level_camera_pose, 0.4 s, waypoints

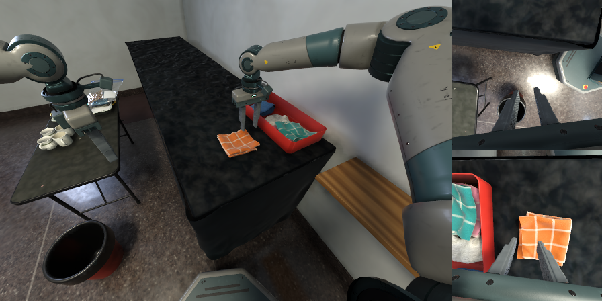R 100 427 559, 6 100 2, -93 7 -35, 47. L -352 360 337, 0 100 0, 67 0 -74, 34. Base. Head -6 46. Camera 521, 0 72 69, 100 0 0
R525607390506600502407507465047 L412590334500600500567500426034 B500500500 E500500

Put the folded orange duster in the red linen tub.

R503606381509600503408510462053
